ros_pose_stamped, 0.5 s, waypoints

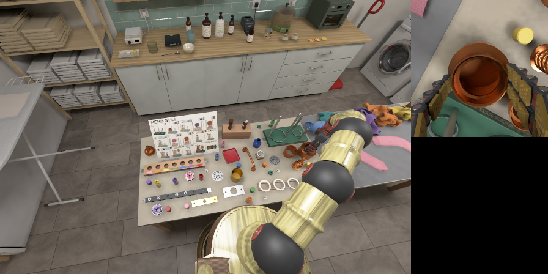R 583 -535 888, -1 0 -100, -67 74 1, 79. Base. Camera 49 181 1895, 53 -2 -85, -3 -100 0
pose: {position: {x: 0.5829, y: -0.5348, z: 0.8878}, orientation: {x: 0.360, y: -0.933, z: -0.003, w: 0.002}}
gripper: {position: 0.0790}
base: {forward: 0.0000, left: 0.0000, turn_left: 0.000}

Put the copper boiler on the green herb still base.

pose: {position: {x: 0.5861, y: -0.5254, z: 0.9505}, orientation: {x: 0.374, y: -0.927, z: -0.003, w: 0.002}}
gripper: {position: 0.0679}
base: {forward: 0.0002, left: 0.0000, turn_left: 0.000}
